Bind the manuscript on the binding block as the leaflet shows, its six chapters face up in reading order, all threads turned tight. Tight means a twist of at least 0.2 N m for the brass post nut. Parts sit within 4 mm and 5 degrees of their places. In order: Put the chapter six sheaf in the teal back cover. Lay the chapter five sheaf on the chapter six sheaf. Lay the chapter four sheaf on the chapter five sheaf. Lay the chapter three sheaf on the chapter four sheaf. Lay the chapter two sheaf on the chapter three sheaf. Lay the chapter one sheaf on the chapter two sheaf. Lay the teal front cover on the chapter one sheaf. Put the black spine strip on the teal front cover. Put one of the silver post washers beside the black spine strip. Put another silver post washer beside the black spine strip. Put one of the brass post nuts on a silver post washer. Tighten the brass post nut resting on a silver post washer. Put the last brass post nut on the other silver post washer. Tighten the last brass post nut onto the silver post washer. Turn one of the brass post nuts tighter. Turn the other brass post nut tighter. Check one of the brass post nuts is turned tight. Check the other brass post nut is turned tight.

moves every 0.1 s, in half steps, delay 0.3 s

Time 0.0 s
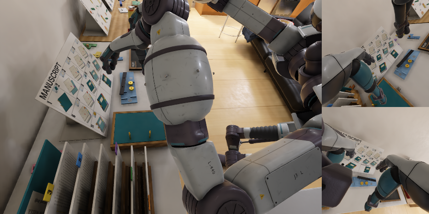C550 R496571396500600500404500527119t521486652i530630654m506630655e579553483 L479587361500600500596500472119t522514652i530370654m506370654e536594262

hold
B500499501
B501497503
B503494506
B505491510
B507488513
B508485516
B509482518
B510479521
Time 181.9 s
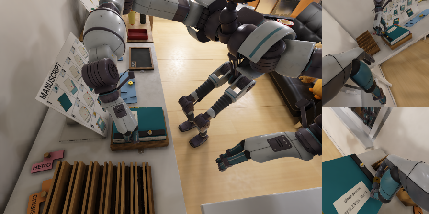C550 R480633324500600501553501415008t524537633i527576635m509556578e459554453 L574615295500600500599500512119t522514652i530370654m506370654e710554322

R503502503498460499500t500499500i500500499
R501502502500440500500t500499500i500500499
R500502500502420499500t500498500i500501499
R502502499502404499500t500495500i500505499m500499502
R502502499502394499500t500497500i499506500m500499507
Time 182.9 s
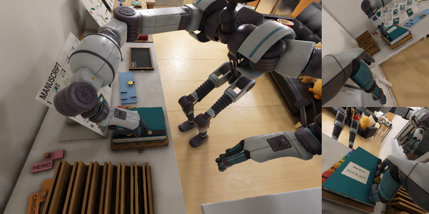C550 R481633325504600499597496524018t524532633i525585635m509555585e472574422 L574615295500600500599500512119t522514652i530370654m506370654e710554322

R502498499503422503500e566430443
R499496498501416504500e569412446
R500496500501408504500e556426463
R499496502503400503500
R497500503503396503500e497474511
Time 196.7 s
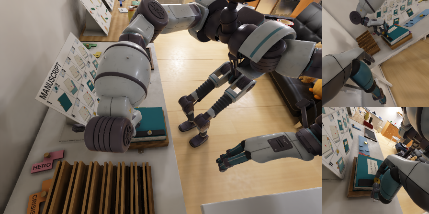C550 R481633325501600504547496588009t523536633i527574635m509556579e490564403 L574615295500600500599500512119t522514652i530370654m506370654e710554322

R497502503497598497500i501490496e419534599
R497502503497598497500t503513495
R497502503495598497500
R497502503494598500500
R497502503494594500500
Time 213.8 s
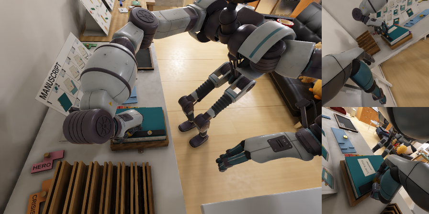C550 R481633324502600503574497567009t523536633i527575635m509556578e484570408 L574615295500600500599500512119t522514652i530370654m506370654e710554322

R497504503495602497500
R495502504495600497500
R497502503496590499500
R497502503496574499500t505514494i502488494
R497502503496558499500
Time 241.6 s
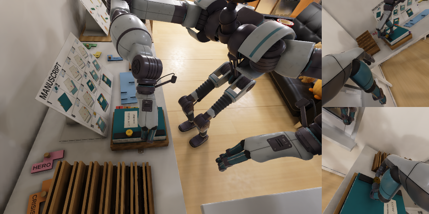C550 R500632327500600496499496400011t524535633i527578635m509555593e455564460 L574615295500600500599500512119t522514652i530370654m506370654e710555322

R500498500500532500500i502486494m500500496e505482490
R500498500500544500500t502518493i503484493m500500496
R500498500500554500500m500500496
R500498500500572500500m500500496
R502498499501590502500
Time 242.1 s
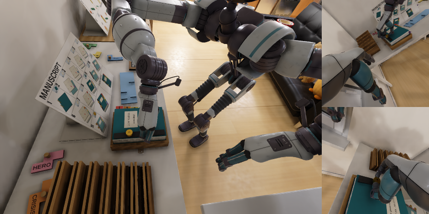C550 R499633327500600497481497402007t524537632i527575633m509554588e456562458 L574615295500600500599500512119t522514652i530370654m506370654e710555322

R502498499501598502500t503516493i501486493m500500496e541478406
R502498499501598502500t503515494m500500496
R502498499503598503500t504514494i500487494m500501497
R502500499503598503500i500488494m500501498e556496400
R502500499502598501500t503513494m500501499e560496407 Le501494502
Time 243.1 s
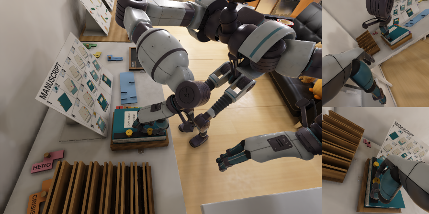C550 R500633328498600500406498533008t524537633i527575635m509556579e477562417 L574615295500600500599500512119t522514652i530370654m506370654e710554322

R500500500502598499500e545478462 Le500506500
R498500501501598498500e531496472 Le502510499
R498500501501600498500
R498500501499600498500
R498502501499598496500e465566517
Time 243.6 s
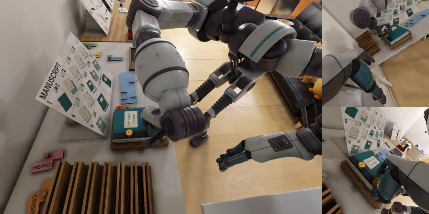C550 R501633328498600502460497591008t524537633i527575634m509556579e489555406 L574615295500600500599500512119t522514652i530370654m506370654e710553322

R498502501499598496500e450584534
R496502501499600496500
R496502501499600496500
R497502503499598496500t503513495i502489495
R496502501497598497500
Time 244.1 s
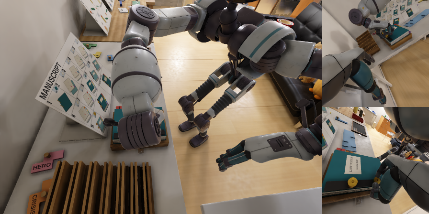C550 R501633327500600503548497588008t524537633i527575634m509556579e484568408 L574615295500600500599500512119t522514652i530370654m506370654e710555322

R496502501497600497500e432498602
R496502501495600497500
R496502501495600497500
R497502503494596495500e453460608
R497502503494586495500
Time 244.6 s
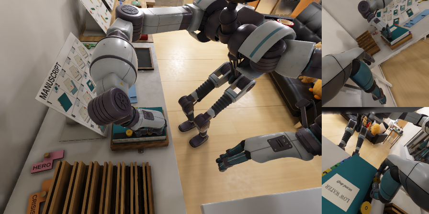C550 R501633326501600502599498515008t524537633i527575634m509556579e469570426 L574615295500600500599500512119t522514652i530370654m506370654e710554322

R497500503495572497500
R499500502495556497500
R499500502496540499500e501448531
R499500502496522499500
hold
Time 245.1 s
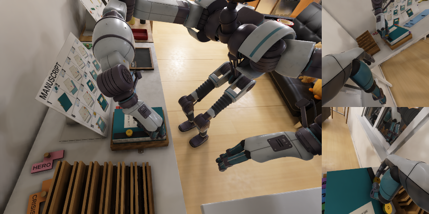C550 R500633326502600500578498438008t524537633i527575634m509556579e460558448 L574615295500600500599500512119t522514652i530370654m506370654e710554322

hold
hold
R501502502498498501500t501507498i501494498
R501502502498494501500t499500500i500499500
R501502502500488500500t500499500i500501500
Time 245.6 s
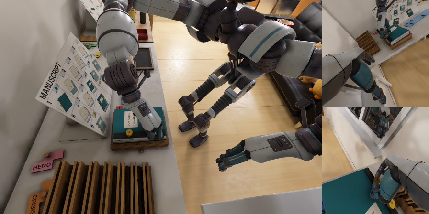C550 R500633326503600498565497424008t524537633i527575635m509556579e460551452 L574615295500600500599500512119t522514652i530370654m506370654e710554322

R501502502500480500500
R500502500500462500500t500499500
R502502499500442500500t500498500i500500499
R500502500502420499500t500494501i499504499m500500501
R502502499502404499500t500494500i499507499m500499506
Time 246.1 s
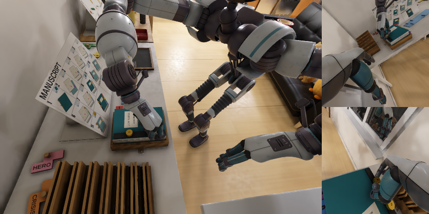C550 R500633327503600498574496432010t524536633i526578635m509556579e459558450 L574615295500600500599500512119t522514652i530370654m506370654e710554322

R502502499502396499500t500497500i499507500m500498509
R504500501502394501500t500501500i499503501m500498509
R504498501503394503500i500500501m500500507e567524388
R504498501503394503500m500501505
R502500499505396503500i500499500
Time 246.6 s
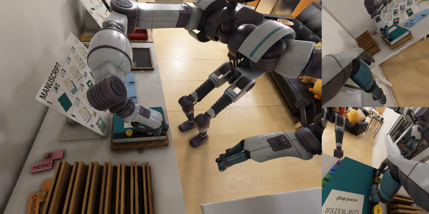C550 R500633327504600499600496498019t524530633i525585634m509554584e465570433 L574615295500600500599500512119t522514652i530370654m506370654e710554322

R502498499504398505500e565474424
R502498499503400503500e564432441
R502496499501400504500m500500501e558408458
R501494502501398504500e546416474
R499498502501394504500
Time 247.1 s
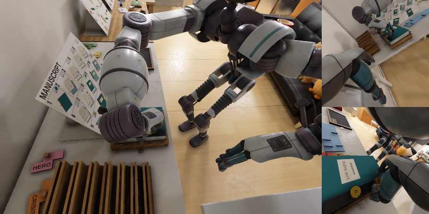C550 R501633327504600502558496582017t524532633i525585635m509554592e481572410 L574615295500600500599500512119t522514652i530370654m506370654e710554322

R496498501501394504500e498470513
R496500501499394504500e474496526 Le501496502
R498500499499394502500e459506539
R498498499499394502500e450512548
R498500501499394502500e444510558
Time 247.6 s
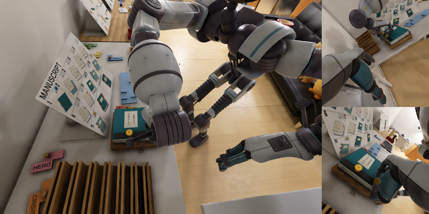C550 R500633328501600504466497594017t524532633i525584635m509554593e489555406 L574615295500600500599500512119t522514652i530370654m506370654e710555322

R499500498498394501500e442498571
R499498498498394501500
R498498499496394499500
R498498501498394499500e436508600
R498498501498394499500
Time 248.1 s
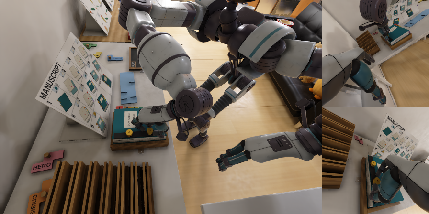C550 R500633328497600502403497524017t524532633i525584635m509554593e477557419 L574615295500600500599500512119t522514652i530370654m506370654e710554322

R499502498497394497500
R499500498497394497500
R500500500497408497500
R500498500495426497500
R500498500495454497500
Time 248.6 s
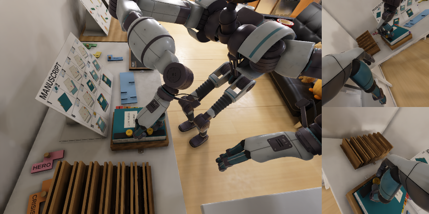C550 R499633327497600500433498426017t524532633i525584635m509554593e460559448 L574615295500600500599500512119t522514652i530370654m506370654e710554322

R500498500497482497500
hold
hold
hold
hold
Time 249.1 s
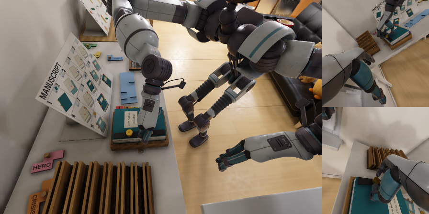C550 R499633327498600497473497404017t524532633i525584635m509554593e456561457 L574615295500600500599500512119t522514652i530370654m506370654e710554322

hold
R500502500
Re502492499
hold
hold
R502502501
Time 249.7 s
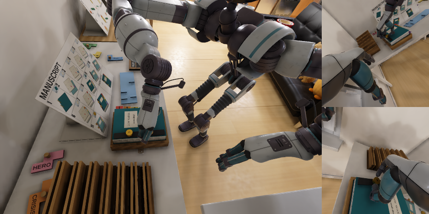C550 R499633327499600497473497404017t524532633i525584635m509554593e456562457 L574615295500600500599500512119t522514652i530370654m506370654e710554322

R500500500500496500500t500503500i500497500
R500500500500490500500t500505500i501495500
R500500500500488500500i501495500
Rt500498500i501495500
R500500500500500500500i500495500
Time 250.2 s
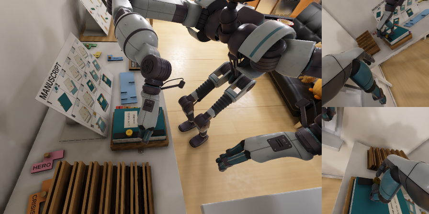C550 R499633327499600497475497403015t524533633i526583635m509554593e456561457 L574615295500600500599500512119t522514652i530370654m506370654e710553322

R500500500500504500500t500502499i500497499m500500499
R500500500500506500500t501510496i501492495m500500496
R500500500500510500500t502515494i503488493
R500498500500518500500t501510496i502491495m500500496
R500496500500526500500t501508497i501492497m500500496
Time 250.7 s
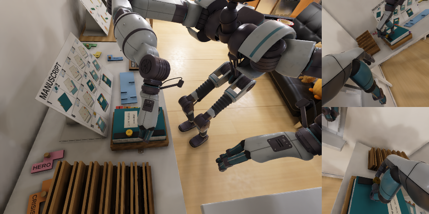C550 R499633327499600497477496403011t524534633i526577635m509554592e456561458 L574615295500600500599500512119t522514652i530370654m506370654e710553322

R500498500500536500500t501510497i501490497m500500496
R500498500500546500500i501490496m500500496
R501498502500560500500m500500496e521484450
R501498502501580502500t501512495i502489495m500500496
R502498501501594502500t501513494i502488494m500500496
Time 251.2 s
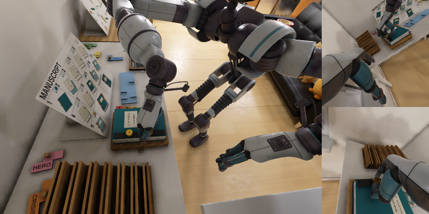C550 R499633327499600497450497413008t524536633i527576635m509555585e458560453 L574615295500600500599500512119t522514652i530370654m506370654e710553322

R502498499501600502500t502514494i503487494e551490397
R502498501502602501500t502515493i503486493m500501498
R502498501504600501500t502515494i502487493m500501498e558494401
R502498499504600501500t502514494
R502498501503600503500i502488494
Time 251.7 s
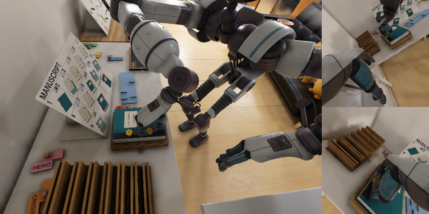C550 R499633328498600498404498471008t524537633i527575635m509555580e465558436 L574615295500600500599500512119t522514652i530370654m506370654e710554322

R501498502502600501500e555510425
R501500502504600501500t502513494e560476434
R501498502504600501500e561462444 Le500502500
R500498500502602499500i502489495e550472456 Le500504500
R498498501502602499500e536490468
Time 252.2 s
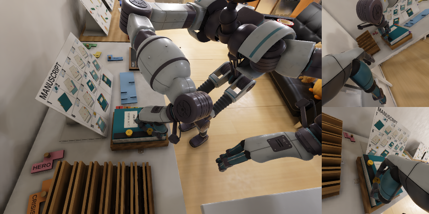C550 R500633328498600501419498559009t524537633i527575635m509556578e479561415 L574615295500600500599500512119t522514652i530370654m506370654e710554322

R498498501502600499500e517510480 Le500502500
R498500501499600498500
R499500502499600498500e469562514
R497500503499600498500e453568533
R497502503499602496500e444564544
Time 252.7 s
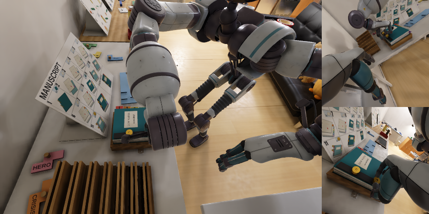C550 R501633328499600504500496600008t524537633i528575635m509556578e490557404 L574615295500600500599500512119t522514652i530370654m506370654e710554322

R497502505497602497500e435550561
R497502503497602497500
R497502503497600497500
R497500503497600497500
R499500502497602497500
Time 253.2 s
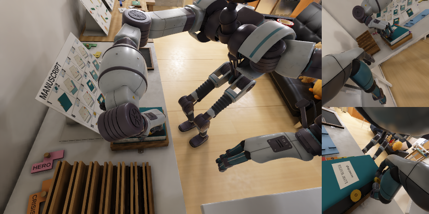C550 R501633327501600503580497560008t523537633i528575635m509556578e479571413 L574615295500600500599500512119t522514652i530370654m506370654e710554322

R499500502495602497500
R497500503495596497500
R497500505495584497500e465458592
R499500502493568498500
R499500502494552500500
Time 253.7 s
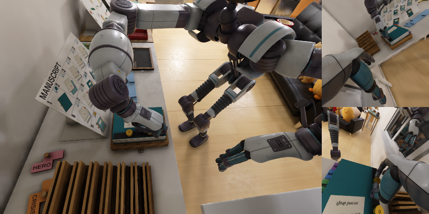C550 R500633326502600501596498471008t523537632i528575635m509556578e463570437 L574615295500600500599500512119t522514652i530370654m506370654e710554322

R499500502496536499500
R501500502498518499500
hold
Rt504512495
hold
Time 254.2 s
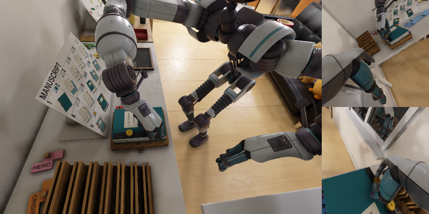C550 R500633326503600499570497428008t523537632i528576635m509556578e459558452 L574615295500600500599500512119t522514652i530370654m506370654e710554322

Rt502507498i500493497
R501500502498496501500t500501500i500499500
R501500504498492501500t499500500i501500500
R501502502500488500500t500499500i501500500
R500502500500476500500t500499499i500500499
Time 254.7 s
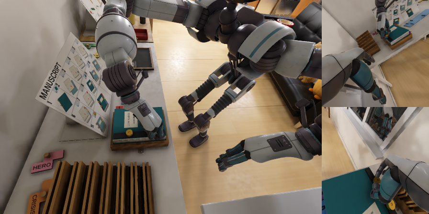C550 R500633326503600498570496429009t524537633i527576635m509556578e459558452 L574615295500600500599500512119t522514652i530370654m506370654e710554322

R500502500500456500500t500498499i500500499
R500502500500436500500t500495500i500503499
R500500500502418501500i499507499m500499506
R502500501502404501500i498507500m500498509
R504500501502396499500t501500501i498504501m500498509
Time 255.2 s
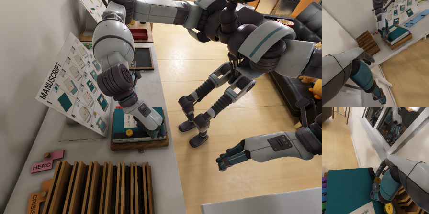C550 R500633327503600498589496455013t523534632i528579635m509556578e459567446 L574615295500600500599500512119t522514652i530370654m506370654e710554322

R504500499502396501500i499500501m500500508
R504500499503396503500m499501506
R502498501505396503500
R502498501505396503500e568480421
R502498499504398505500m500500501e565448437
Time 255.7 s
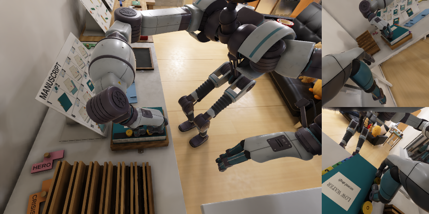C550 R501633327504600499593496536017t524532633i526585635m509554590e469574426 L574615295500600500599500512119t522514652i530370654m506370654e710554322

R500498500502398506500e562416448
R500496500501396504500e554410465
R498496501501396504500
R497498503501396504500
R497500503501396504500e486486517
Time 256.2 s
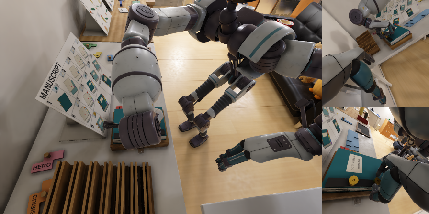C550 R501633328503600503524497597017t524532633i526584635m508554593e486565407 L574615295500600500599500512119t522514652i530370654m506370654e710554322

R498498501499396502500e465506531
R498500499499396502500e454512543
R498500499499396502500e450508550
R498500499498398501500e445510562 Le500504500
R498498499498398501500e443504573 Le500504500
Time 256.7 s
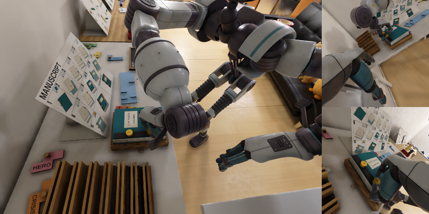C550 R500633328499600503433497575017t524532633i526584635m508554593e486556409 L574615295500600500599500512119t522514652i530370654m506370654e710554322

R498498499496396501500
R499498498496396501500e441492590
R500498500498396499500e440508601
R498500501498396499500
R498500499497396497500
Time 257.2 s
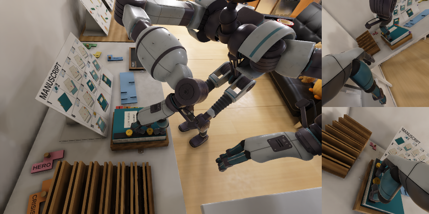C550 R499633328496600501401497488017t524532633i526584635m508554593e472557425 L574615295500600500599500512119t522514652i530370654m506370654e710554322

R499500498497402497500
R500498500497418497500
R500498500497440497500
R499498498497468497500
hold
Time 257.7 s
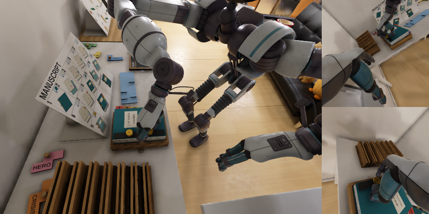C550 R500633327497600499450498414017t524532633i526584635m508554593e459560449 L574615295500600500599500512119t522514652i530370654m506370654e710554322

R500500500
hold
R500500500498502501500t500503500i500497500
R500500500498506501500t500505500i501495500
R500500500500508500500i501495500
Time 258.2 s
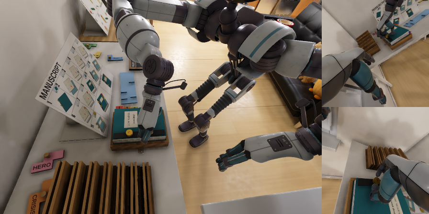C550 R500633327499600497468497405017t524532633i526584635m508554593e457562456 L574615295500600500599500512119t522514652i530370654m506370654e710554322

Ri501495500
R500500500500502500500t500498499i500499499
R500500500500504500500t500504497i500495497m500500498
R500500500500506500500t501510495i501489494m500499496
R500500500500510500500t502515494i503485493
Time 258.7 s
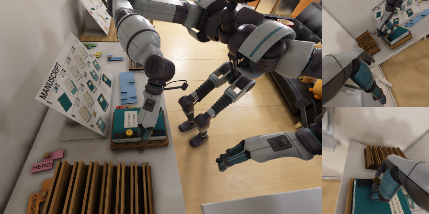C550 R500633327499600497464496407011t524535634i527579636m508554593e457562456 L574615295500600500599500512119t522514652i530370654m506370654e710554322

R500498500500516500500m500500496
R500498500500524500500t502516494i503485493m500500496
R500498500500534500500t502517493i503484492m501500496
R500498500500546500500t502518493i502483492m501500496
R500498500500558500500m500500496e524482447
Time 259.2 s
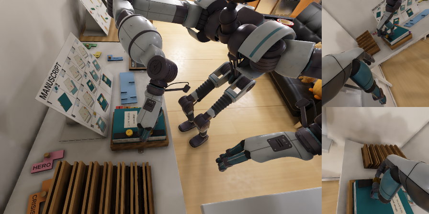C550 R499633327499600497455497411007t524537632i528576634m508554588e457562454 L574615295500600500599500512119t522514652i530370654m506370654e710554322

R500500500500576500500m500500496
R501500502502590499500
R501500502502596501500t503516493i503485492m500501497
R501500502502598501500t503515494i503486493e557492404 Le501500502
R501500502502598501500t503514494i503487494m500502498
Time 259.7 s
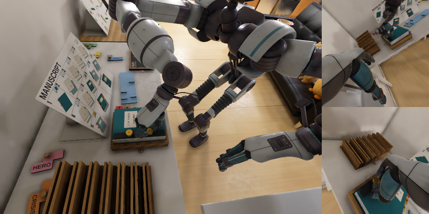C550 R499633327498600497415497448007t523537633i526576635m509554581e462559443 L574615295500600500599500512119t522514652i530370654m506370654e710554322

R501500502502596501500e550516423
R500500500504596499500t503513494i502488494e550518429
R500502500504596499500e554490436
R500502500502596499500t503513495i501489495e558464443 Le500504500
R500500500502598499500e555464452
